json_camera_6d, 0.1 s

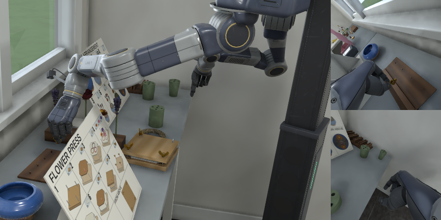R 112 -76 1823, -24 90 37, 10 -36 93, 12, tips 15 28 125, 15 66 125, 6 44 74, -10 40 66, -21 39 60. L -331 90 1396, -4 89 46, 41 -41 81, 0, tips 15 -40 124, 17 -53 126, 6 -43 67, -10 -40 59, -21 -39 54. Base. Camera 730, 9 -93 -37
{"right": {"position": [0.112, -0.076, 1.823], "rotation": [-0.966, -0.259, 0.000, 0.097, -0.360, 0.928], "gripper": 0.012, "thumb": [0.015, 0.028, 0.125], "index": [0.015, 0.066, 0.125], "middle": [0.006, 0.044, 0.074], "ring": [-0.010, 0.040, 0.066], "little": [-0.021, 0.039, 0.060]}, "left": {"position": [-0.331, 0.090, 1.396], "rotation": [-0.909, -0.227, 0.350, 0.415, -0.405, 0.815], "gripper": 0.000, "thumb": [0.015, -0.040, 0.124], "index": [0.017, -0.053, 0.126], "middle": [0.006, -0.043, 0.067], "ring": [-0.010, -0.040, 0.059], "little": [-0.021, -0.039, 0.054]}, "base": [0.000, 0.000, 0.000]}

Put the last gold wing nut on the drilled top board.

{"right": {"position": [0.112, -0.076, 1.823], "rotation": [-0.966, -0.259, 0.001, 0.097, -0.359, 0.928], "gripper": 0.011, "thumb": [0.015, 0.028, 0.125], "index": [0.015, 0.065, 0.125], "middle": [0.006, 0.044, 0.075], "ring": [-0.010, 0.040, 0.066], "little": [-0.022, 0.039, 0.060]}, "left": {"position": [-0.311, 0.068, 1.400], "rotation": [-0.876, -0.225, 0.427, 0.482, -0.445, 0.755], "gripper": 0.000, "thumb": [0.016, -0.050, 0.121], "index": [0.018, -0.043, 0.122], "middle": [0.006, -0.043, 0.064], "ring": [-0.010, -0.041, 0.057], "little": [-0.021, -0.040, 0.052]}, "base": [0.000, 0.000, 0.000]}
